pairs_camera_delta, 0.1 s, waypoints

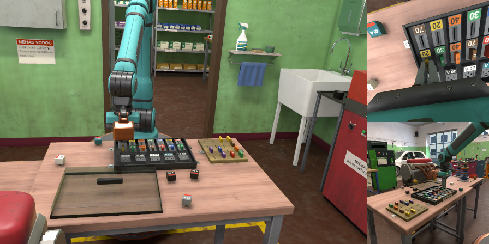R -217 83 1102, -7 93 36, 98 -1 22, 7. Camera 532, 7 -93 -36

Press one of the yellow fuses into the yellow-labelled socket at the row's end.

position x=-1 y=+12 z=+9 rotation rx=-0.2 ry=-0.2 rz=-0.2 grip=-7
